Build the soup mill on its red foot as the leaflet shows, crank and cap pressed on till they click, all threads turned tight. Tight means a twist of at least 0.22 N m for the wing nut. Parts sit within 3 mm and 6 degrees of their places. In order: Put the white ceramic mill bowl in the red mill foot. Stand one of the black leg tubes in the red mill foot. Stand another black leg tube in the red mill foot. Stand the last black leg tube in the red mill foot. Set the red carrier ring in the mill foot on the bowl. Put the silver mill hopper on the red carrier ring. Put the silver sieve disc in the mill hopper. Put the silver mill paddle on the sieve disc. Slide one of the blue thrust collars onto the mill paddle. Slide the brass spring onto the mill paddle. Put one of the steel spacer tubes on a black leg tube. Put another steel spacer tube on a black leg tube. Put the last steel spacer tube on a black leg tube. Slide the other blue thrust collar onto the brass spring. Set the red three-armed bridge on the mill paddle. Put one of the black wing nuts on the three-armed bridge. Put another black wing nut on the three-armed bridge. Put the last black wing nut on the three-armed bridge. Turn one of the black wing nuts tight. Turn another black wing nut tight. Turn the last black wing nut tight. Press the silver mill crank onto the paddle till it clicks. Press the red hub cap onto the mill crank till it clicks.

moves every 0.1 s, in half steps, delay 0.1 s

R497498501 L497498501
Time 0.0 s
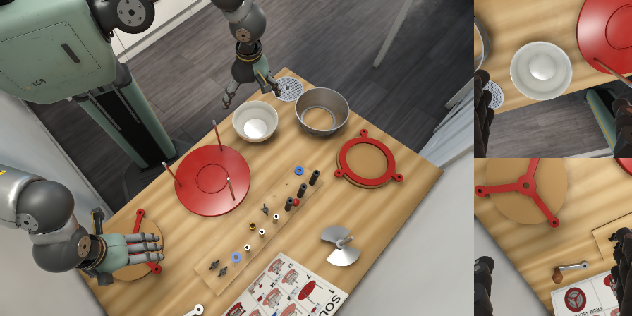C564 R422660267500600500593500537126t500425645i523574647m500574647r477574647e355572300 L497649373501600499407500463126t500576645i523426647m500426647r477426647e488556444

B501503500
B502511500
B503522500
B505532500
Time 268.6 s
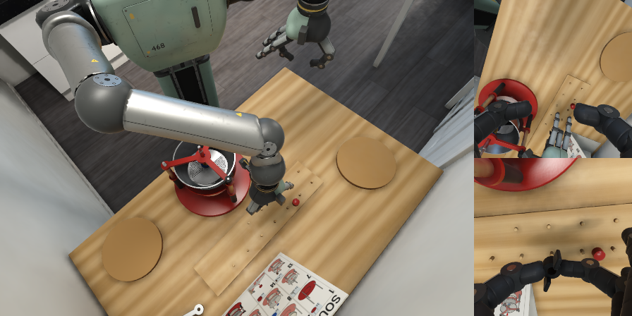C564 R502680309501600500571500570011t500484628i523578645m500512630r477582644e430581322 L529624376500600499591500459040t500529629i523398629m500472630r477398629e568552439

R441414519502496501500
R441418519502494501500e441436500
R435422521502494501500e435428507
R423436526502492501500e424442501
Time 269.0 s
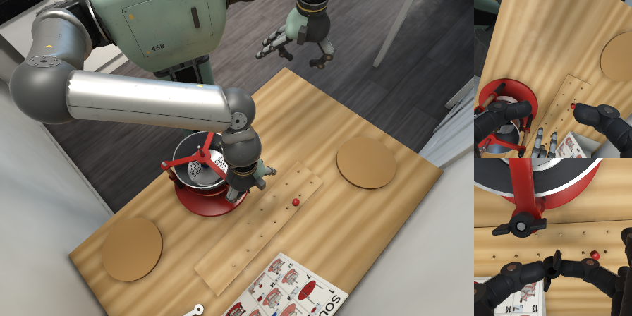C564 R491665312501600501569499572011t500484628i523578645m500512630r477580645e419571320 L529624376500600499591500459040t500529629i523398629m500472630r477398629e568552439

R413450529502492501500e415462496
R405462529504492501500e411474495
R404466531504490501500e411476501
R406468531502490501500e411464516
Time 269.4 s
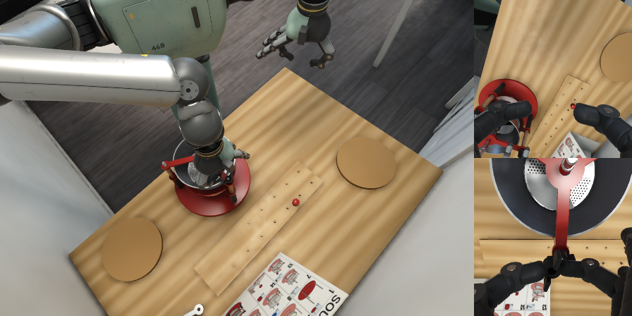C564 R473653318501600502565498576011t500484628i523578645m500512630r477580645e400560320 L529624376500600499591500459040t500529629i523398629m500472630r477398629e568552439

R406472531502492501500e411466522
R404478532504492501500e409482517
R404488532504490501500e408498513
R409512528502490501500e420512508
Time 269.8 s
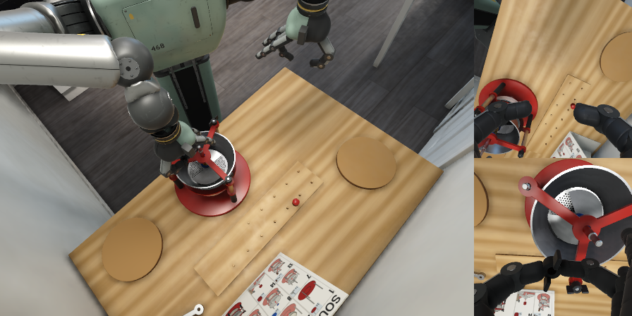C564 R453647324501600503559497581011t500484628i523578645m500512630r477580645e379554324 L529624376500600499591500459040t500529629i523398629m500472630r477398629e568552440

R421534525502492501500e432524502
R448544517e464526495
R474542509
R494526505
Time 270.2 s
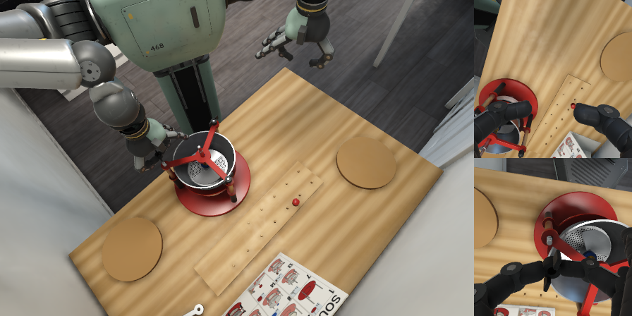C564 R436654329501600504554496584011t500484628i523578646m500512630r477580645e364559324 L528624376500600499591500459040t500529629i523398629m500472630r477398629e568552439

hold
hold
R497498503
hold
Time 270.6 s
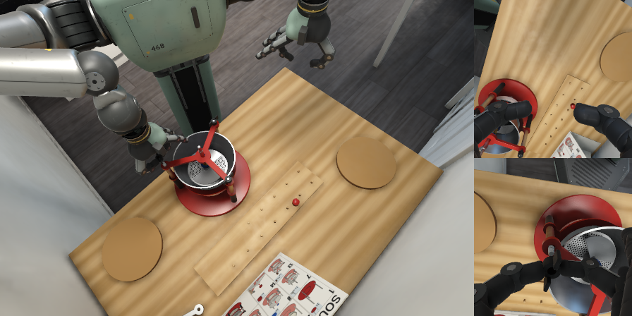C564 R436656329500600504554496584011t500484628i523578646m500512630r477580645e364560323 L529624376500600499591500459040t500529629i523398629m500472630r477398629e568552439

R497504501
R500508500
R499510502
R499510502
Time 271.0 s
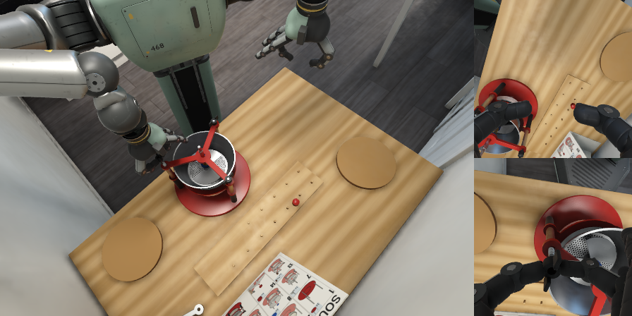C564 R435657329500600504554496584011t500484628i523578646m500512630r477580645e365560323 L528624376500600499591500459040t500529629i523398629m500472630r477398629e568552439

R499510502
R499510502
R497510501
R497510501
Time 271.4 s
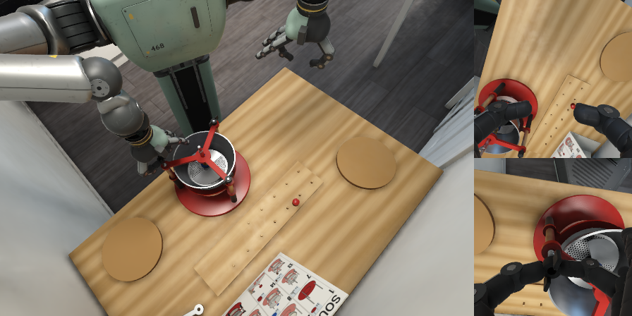C564 R436660330500600504554496584011t500484628i523578646m500512630r477580645e365562322 L529624376500600499591500459040t500529629i523398629m500472630r477398629e568552439

R499510502
R499510502
R499510502
R497510501
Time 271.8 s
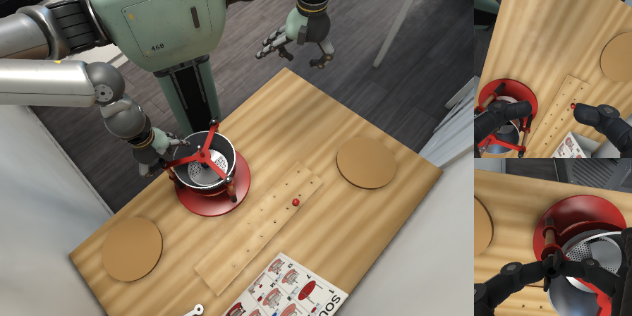C564 R436662329500600504554496584011t500484628i523578646m500513630r477580645e366563321 L529624376500600499591500459040t500529629i523398629m500472630r477398629e568552439

R497512501
R497512503
R497508503
hold
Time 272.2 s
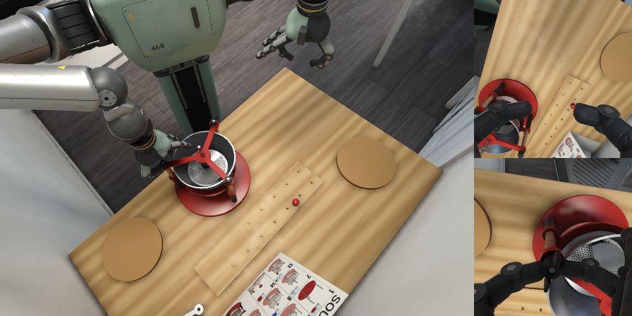C564 R436665329500600504554496584011t500484628i523578646m500512630r477580645e367565320 L529624376500600499591500459040t500529629i523398629m500472630r477398629e568552439

hold
R497498501
hold
Rt500506498i500501499m500488493r500500499
hold
Rt500504499m500492496r500501500
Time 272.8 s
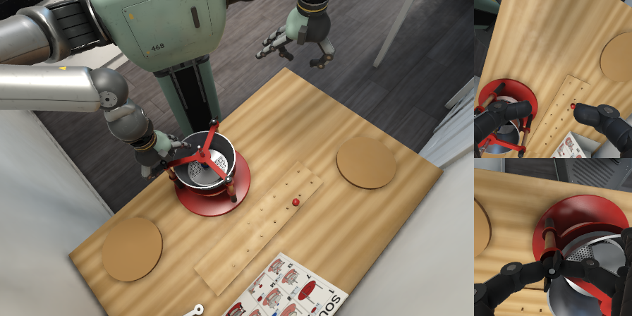C564 R436665329500600504554496584011t500483628i523578645m500512630r477580644e367565320 L529624376500600499591500459040t500529629i523398629m500472630r477398629e568552439

Rt500501500i500500501m500498500r500501500
Rt500499500m500501500
Ri500499501
Rt500499499m500500499
Rt500499499m500501499
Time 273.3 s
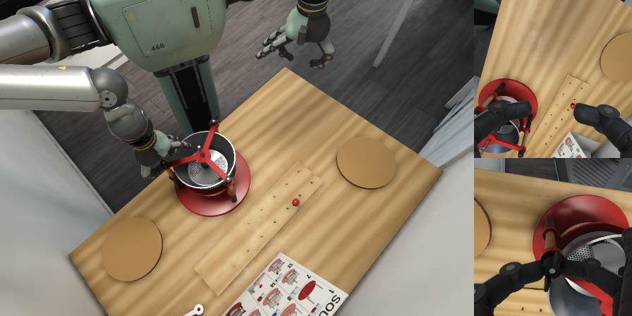C564 R436665329500600504554496584015t500482628i523578646m500515630r477581644e367565320 L529624376500600499591500459040t500529629i523398629m500472630r477398629e568552439

Rt500495500m500504500
Rt500492500i500510494m500508500r500510494
Rt500495501i500512493r500513492
Rt500498501i500517489m500504500r500513491
Ri500516489r500513491
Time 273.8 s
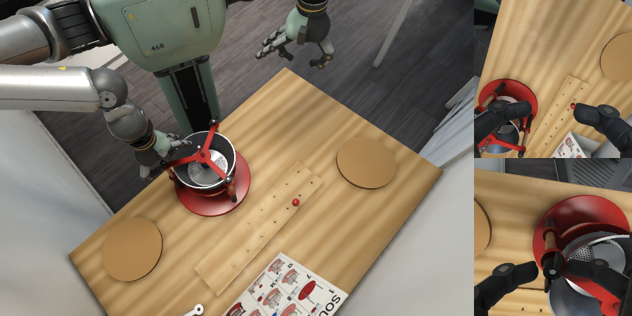C564 R436665329500600504554496584027t500476628i523587641m500521631r477590639e367565320 L529624376500600499591500459040t500529629i523398629m500472630r477398629e568552439

Rr500510492
R499494502i500507494
R497480503r500502498
R497468503i500502498r500502498
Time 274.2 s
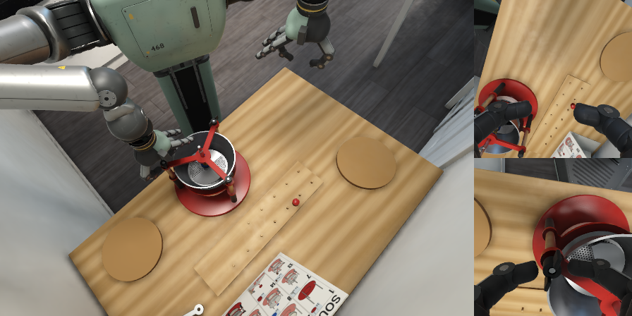C564 R436664329500600504554496584028t500476629i523601631m500522631r477598633e367565320 L529624376500600499591500459040t500529629i523398629m500472630r477398629e568552439

R497466503
R499472502i500501499
Rr500503498
Rr500505495
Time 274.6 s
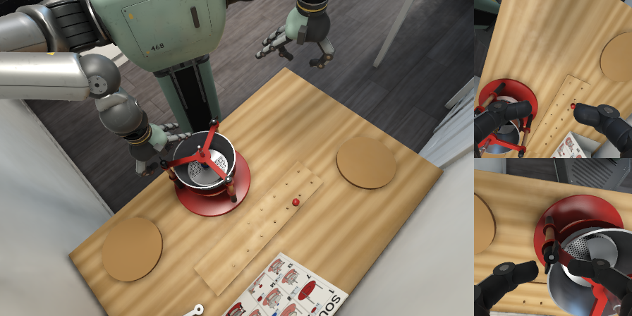C564 R436658330500600504554496584028t500477629i523602629m500522631r477598633e365561322 L528624376500600499591500459040t500529629i523398629m500472630r477398629e568552439

R497500501r500504496
Rr500503497
Rt500499501i500499501m500501501r500501499
Rt500491509i500494505m500510509r500495504
Rt500473517i500484511m500528516r500485511
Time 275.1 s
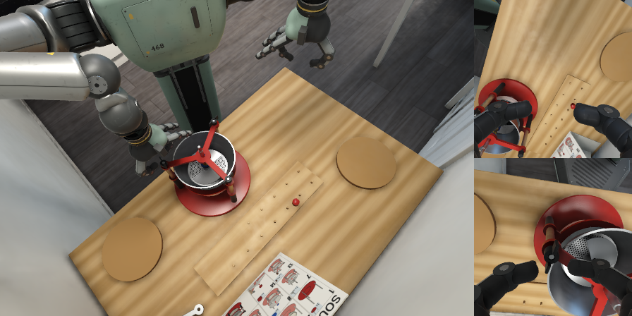C564 R436658330500600504554496584029t500476630i523602629m500522631r477602630e365562322 L529624376500600499591500459040t500529629i523398629m500472630r477398629e568552439

Rt500459516i500476515m500542515r500477515
Rt500458507i500478512m500537507r500478512
Rt500471500r500485508
Rt500484497i500493503m500512498
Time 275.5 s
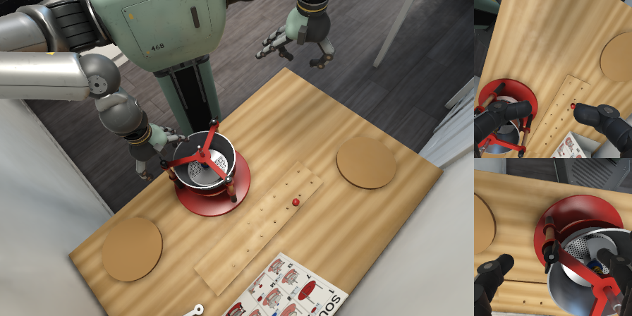C564 R436658329500600504554496584113t500435647i523578644m500565648r477579645e365562322 L529624376500600499591500459040t500529629i523398629m500472630r477398629e568552439

Rr500497501
Rt500497499
R499494502t500502500i500496501m500497500r500497500
R502480501500498500500t500507500i500492501m500493500r500494500
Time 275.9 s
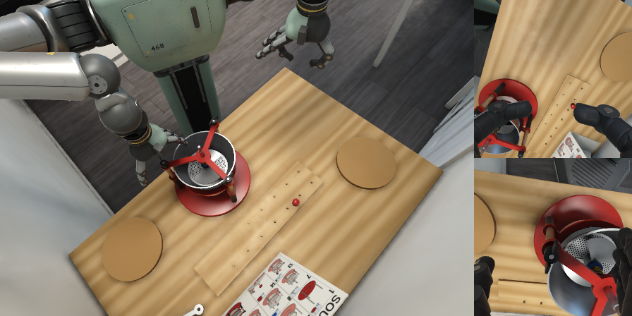C564 R436658330500600504554496584126t500425645i523574646m500573647r477574647e365561322 L529624376500600499591500459040t500529629i523398629m500472630r477398629e568552439

R508472501500496500500t500510500i500490500m500490500r500491500
R515472499500496500500t500511500i500489500m500490500r500490500
R520474498500494500500t500509500i500490500m500489500r500490500
R522476497500492500500t500508500i500490500m500489500r500490500
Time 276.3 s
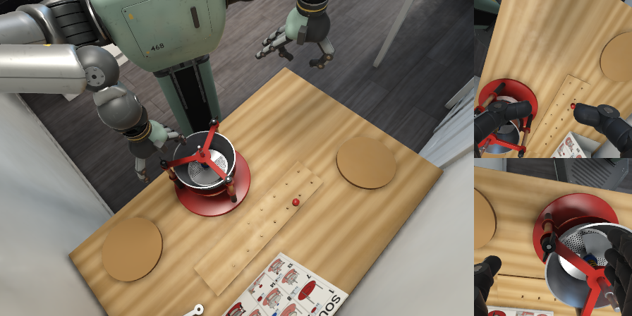C564 R438653329500600504552496585108t500436645i523562647m500561647r477563647e367558323 L528624376500600499591500459040t500529629i523398629m500472630r477398629e568552439

R523478495498492499500t500506500i500489500m500489500r500489500
R522478497498492499500t500506500i500489500m500489500r500489500e523480507
R522478497500492500500t500506500i500489500m500489500r500489500
R524480497500492500500t500507499i500489500m500489500r500489500
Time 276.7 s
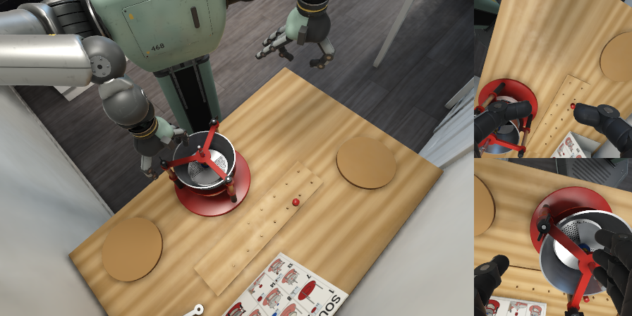C564 R444648328500600504547497588087t500443646i523549647m500548647r477550647e372555325 L529624376500600499591500459040t500529629i523398629m500472630r477398629e568552439

R527486496498492499500t500509499i500489500m500488500r500489500
R529490495498490499500t500510500i500488500m500488500r500488500
R529494495500490500500t500510500i500488500m500490500r500488500
R529496495500490500500t500510500i500495500m500495500r500495500
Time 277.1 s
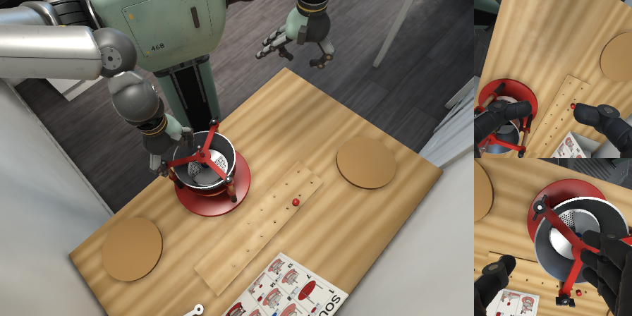C564 R449645327500600503541497591067t500451645i523537647m500536647r477538647e376553325 L529624376500600499591500459040t500529629i523398629m500472630r477398629e568552439

R529498495498490499500t500510500i500495500m500496500r500495500
R529498495498490499500t500510500
R529498495498490499500t500510500r500497500
R529498495498490499500t500503499i500497499m500498499r500497499
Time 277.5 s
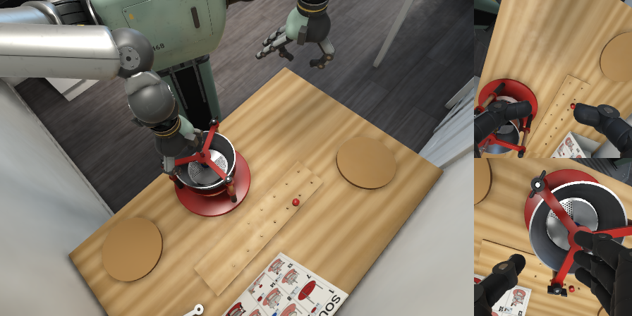C564 R456645325499600503534497594050t500462645i523530647m500530647r477531647e383552324 L529624376500600499591500459040t500529629i523398629m500472630r477398629e568552439

R529498495499490497500t500501500i500499500m500500499r500499500
R529500495499490497500t500503500
R529502495498490499500t500505499i500499500m500499500r500498500
R529504495500490500500t500501500i500501500m500500501r500499500
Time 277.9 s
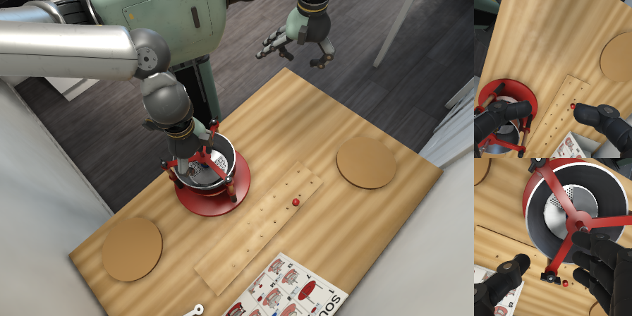C564 R464645323500600502526498597044t500467645i523528647m500529646r477529647e392552325 L529624376500600499591500459040t500529629i523398629m500472630r477398629e568552439

R529506495500490500500t500502500r500500499
R527508494498490499500i500501500m500501500r500501500e534500505
R527510494498490499500t500501500e532500504
R527510494498490499500e531504501
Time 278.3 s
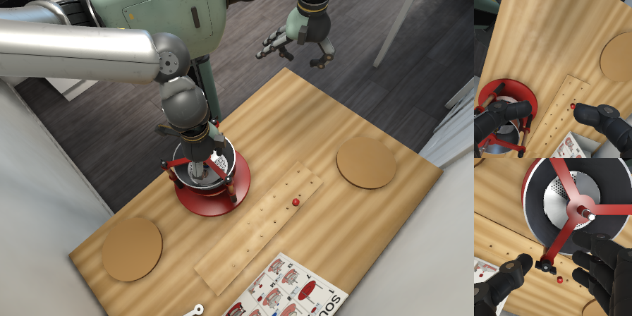C564 R470647322499600502520498598042t500469645i523529647m500529647r477528646e398553325 L529624376500600499591500459040t500529629i523398629m500472630r477398629e568552439

R527512496499492497500e530508499
R525512495499492497500
R525512493498490499500
R525512495498490499500
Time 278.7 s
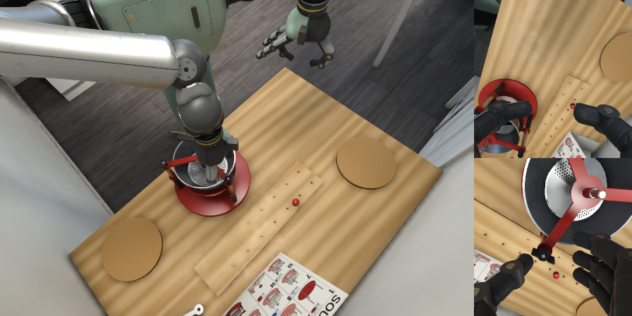C564 R477650320500600501512499599042t500469645i523529647m500529646r477529647e406554325 L529624376500600499591500459040t500529629i523398629m500472630r477398629e568552439

R520510498500492500500
R509504499
hold
hold
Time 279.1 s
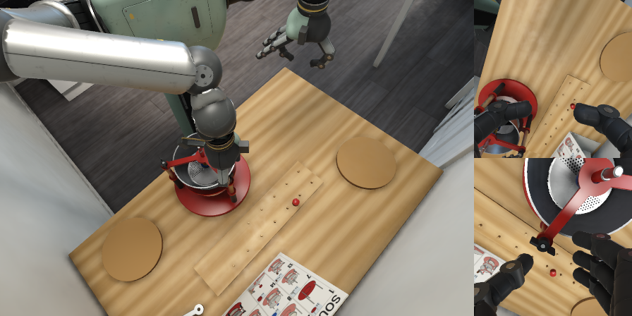C564 R481652320499600501507499600042t500469645i523529647m500529646r477529647e409555326 L529624376500600499591500459040t500529629i523398629m500472630r477398629e568552439

hold
hold
R492502518
R485508533498500499500
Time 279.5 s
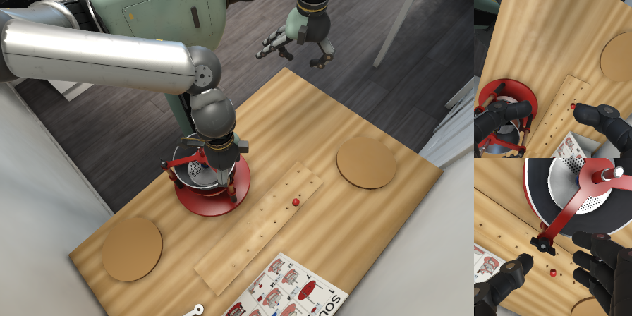C564 R481652320500600501507499600042t500469645i523529647m500529646r477529647e409555325 L529624376500600499591500459040t500529629i523398629m500472630r477398629e568552439

R482516538
R483520533
R490524520
R498526508
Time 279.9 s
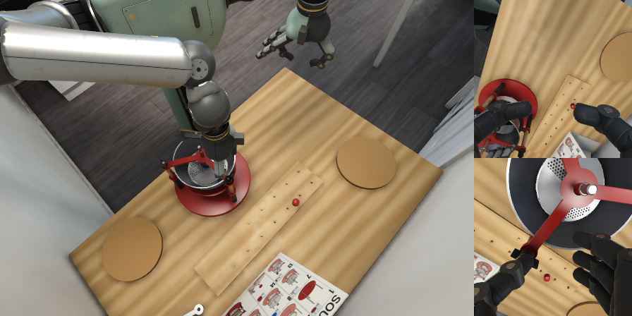C564 R478655327500600500507500600042t500469645i523529647m500529646r477529647e407556324 L529624376500600499591500459040t500529629i523398629m500472630r477398629e568552439

R508518509500492500500
R516504516500484500500
R525498508500480500500
R525498493501480498500
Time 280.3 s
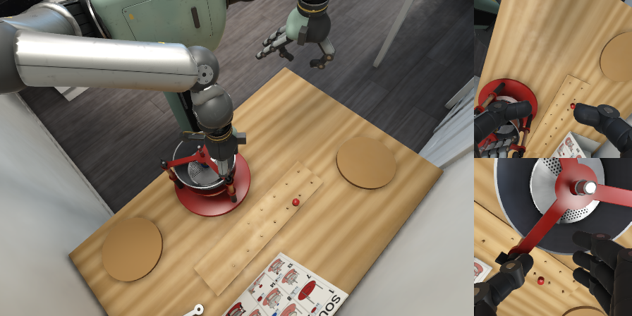C564 R480659329500600500501500600042t500469645i523529647m500529646r477529647e410558324 L529624375500600499591500459040t500529629i523398629m500472630r477398629e568552439

R518498476501478498500
R506500466500478500500e510494507
R493500462498480499500t500498501
R479500466498480499500t500497501
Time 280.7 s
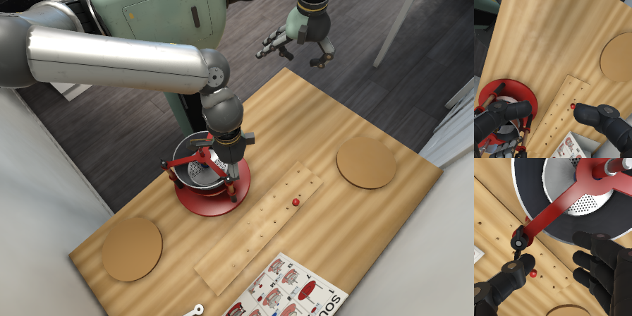C564 R484659325500600500485500599040t500472644i523529647m500529646r477529647e414557325 L529624376500600499591500459040t500529629i523398629m500472630r477398629e568552439

R464500474500480500500t500496501
R454498486500480500500t500496501
R453498502500480500500
R455500517500480500500t500498500
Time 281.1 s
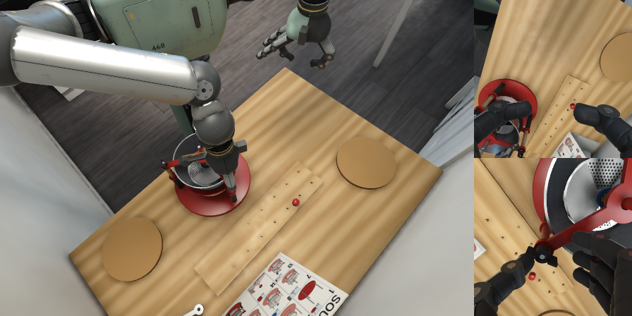C564 R478659319500600500468500595043t500468645i523529647m500529646r477529647e406555325 L529624376500600499591500459040t500529629i523398629m500472630r477398629e568552439

R468500530500480500500
R483498534500480500500
R499498535500480500500t500503499
R513500531500480500500t500505499
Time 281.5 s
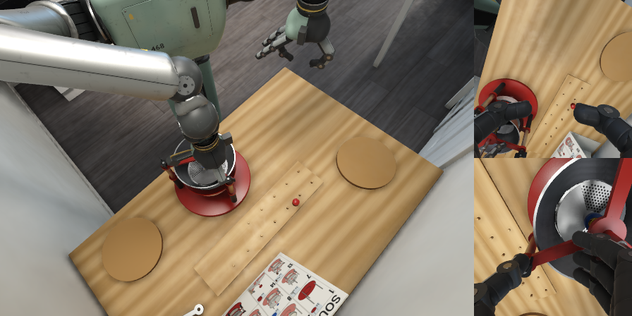C564 R472659324500600500456500590047t500465646i523529647m500529646r477529647e403554325 L529624376500600499591500459040t500529629i523398629m500472630r477398629e568552440

R526500523500478500500t500506499
R533500508500478500500
R534498492500478500500t500502500
R527498475500478500500
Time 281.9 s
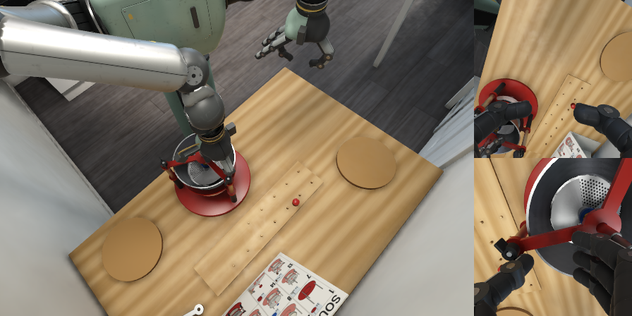C564 R477659327500600499441500581040t500472644i523529647m500529646r477529647e409554327 L529624376500600499591500459040t500529629i523398629m500472630r477398629e568552439

R511500464501480498500e513498506
R494500460501480498500t500497501e499498502
R478498464500480500500t500496501e488498498
R466500468500480500500t500495501e478496495
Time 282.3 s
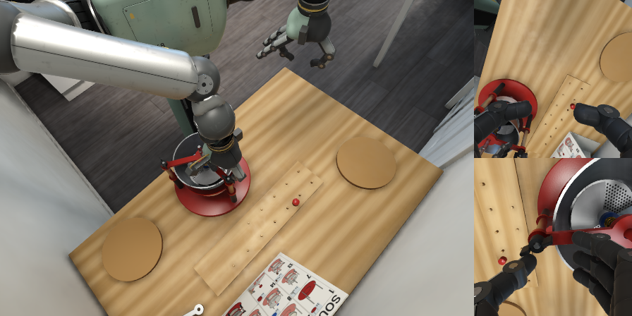C564 R480659321500600500430500571038t500473644i523529647m500529646r477529647e411553327 L529624376500600499591500459040t500529629i523398629m500472630r477398629e568552439

R458500480500480500500
R455498496500480500500t500497500
R460498515500480500500
R469498526500480500500t500501500
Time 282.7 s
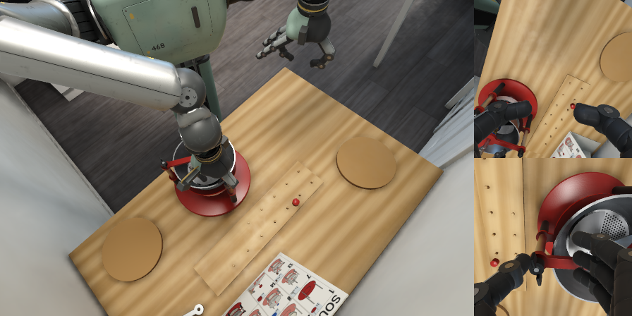C564 R473659317500600500420500559045t500466645i523529647m500529646r477529647e405552327 L529624376500600499591500459040t500529629i523398629m500472630r477398629e568552439

R483498533500480500500t500503500
R497500535500480500500t500505500
R516500535500478500500t500506499
R529500522500478500500
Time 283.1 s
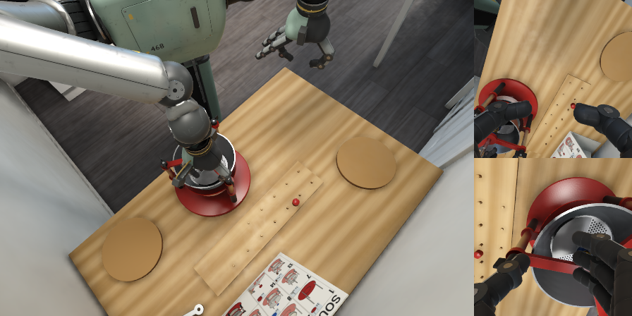C564 R469659322500600500411500545044t500467645i523529647m500529646r477529647e403550328 L528624375500600499591500459040t500529629i523398629m500472630r477398629e568552439

R536498505500478500500t500502499
R537500491500478500500
R527500473500478500500t500498501
R514498462501480498500
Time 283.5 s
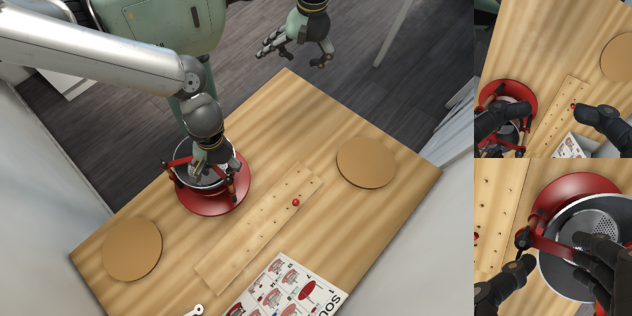C564 R476659323500600500405500532038t500473644i523529647m500529646r477529647e408550329 L529624376500600499591500459040t500529629i523398629m500472630r477398629e568552439

R499498458501480498500t500496501
R484498459500480500500t500496501
R470500468498480499500t500496501
R462500480498480499500
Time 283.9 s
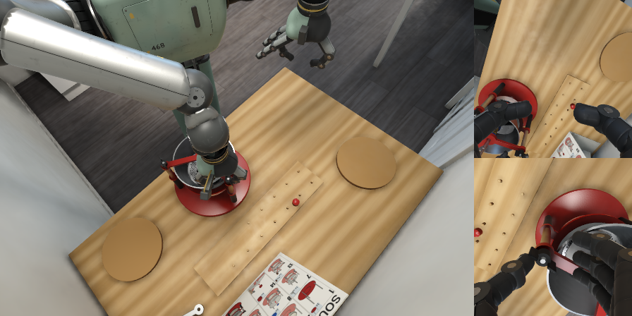C564 R477659315500600501401500516042t500470645i523529647m500529646r477529647e409551329 L529624376500600499591500459040t500529629i523398629m500472630r477398629e568552439

R457500497500480500500e468502490
R461498511500480500500t500502500e468504490
R471498524500482500500t500504499
R485498533500480500500t500505499
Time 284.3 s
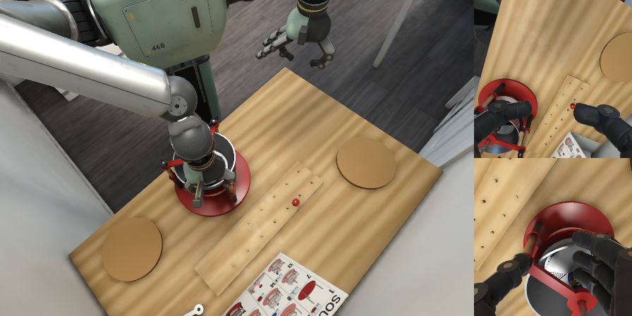C564 R469659313500600500400500499047t500465646i523529647m500529646r477529647e401550328 L529624376500600499591500459040t500529629i523398629m500472630r477398629e568552439

R503500537500478500500t500505499
R519498531500478500500
R531498520500478500500
R538500506500480500500
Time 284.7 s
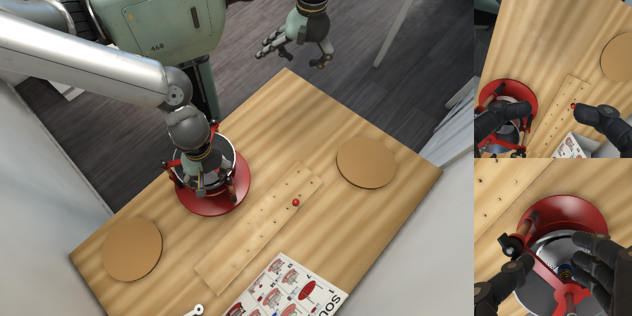C564 R469660319500600500401500486040t500472645i523529647m500529646r477529647e403549329 L528624376500600499591500459040t500529629i523398629m500472630r477398629e568552440

R535500488500480500500
R529500474500478500500t500496500
R518500464500480500500t500495501
R505498458500480500500
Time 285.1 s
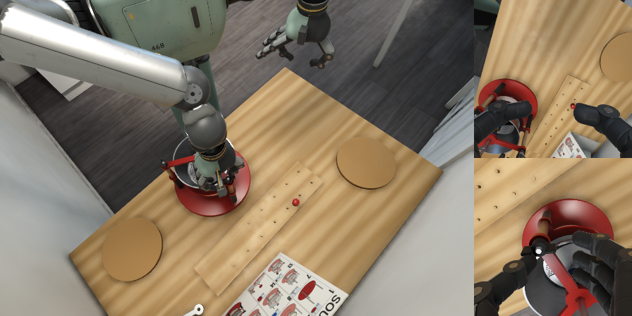C564 R477660317500600500405500470039t500473644i523529647m500529646r477529647e410550330 L529624376500600499591500459040t500529629i523398629m500472630r477398629e568552439

R487498460500480500500t500497501e492516485
R473500466498480499500e476520476
R464500480499482497500e469514480
R461500496500480500500t500502499e469504490
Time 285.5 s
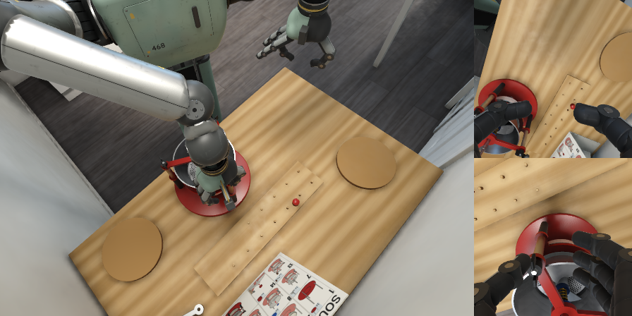C564 R476660308500600500411500454046t500466646i523529647m500529646r477529647e407553326 L529624376500600499591500459040t500529629i523398629m500472630r477398629e568552439

R465500512500480500500t500503499
R473498525500480500500t500504499
R489498534500478500500t500504499
R505498537500478500500t500503499
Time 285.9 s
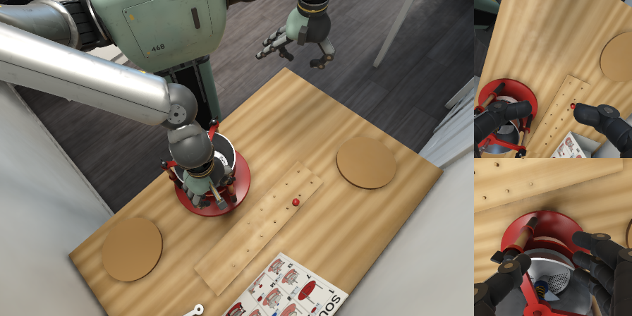C564 R470660310500600500419500441043t500469645i523529647m500529646r477529647e402551327 L529624376500600499591500459040t500529629i523398629m500472630r477398629e568553440

R519500531500478500500t500501500
R531500522500480500500
R538500506500480500500t500497501
R537500491500480500500
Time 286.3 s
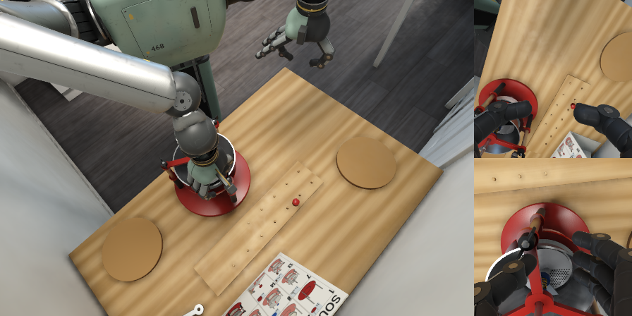C564 R474660316500600500430500429038t500474644i523529647m500529646r477529647e408551328 L528624376500600499591500459040t500529629i523398629m500472630r477398629e568552439

R524498491500488500500t500495502
Rt500494502
Rt500495501
Rt500496501
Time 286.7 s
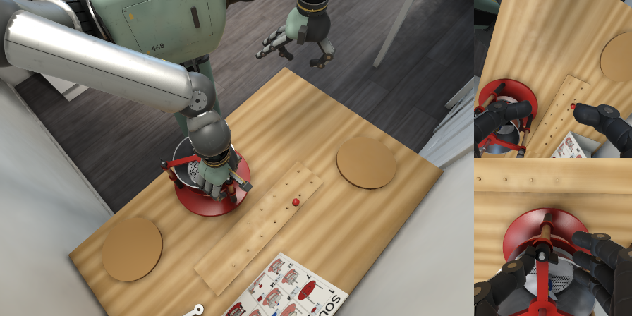C564 R478660315500600501436500424042t500469645i523529647m500529646r477529647e411551329 L529624376500600499591500459040t500529629i523398629m500472630r477398629e568552439

Rt500501500i500498500m500499500r500498500
R503500499498514499500t500507500i500495500m500495500r500495500
R506500500498528499500t500511499i500491500m500492500r500491500
R506500500498536499500t500513499i500489500m500489500r500489500
